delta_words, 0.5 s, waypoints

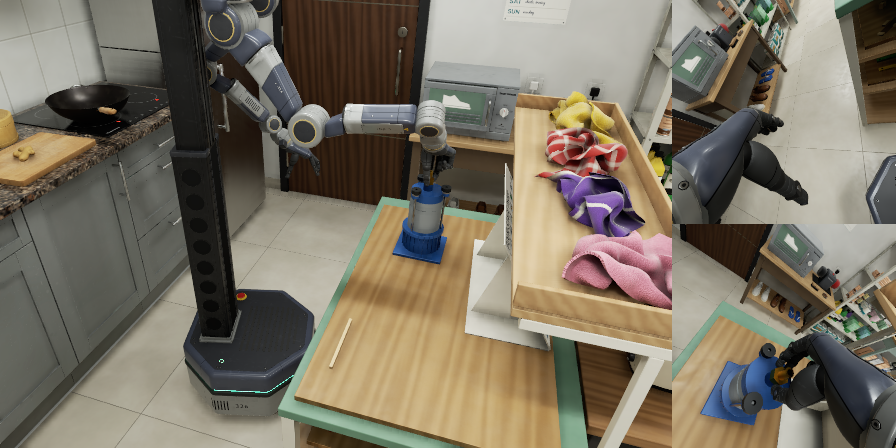R 268 608 1215, 0 100 0, 47 0 88, 25, tips 15 27 124, 24 67 126, 6 66 126, -10 40 66, -22 39 59. L -116 858 1734, 0 100 0, -97 0 -26, 96, tips 15 12 123, 21 -106 124, 4 -106 125, -13 -107 122, -28 -104 102. Base. Camera 1655, 1 53 85, 100 -2 0

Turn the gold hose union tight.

R right 0 cw 1 close 19t503527491i498485496m499486494r500500496l501500496 L right 0 B500500500
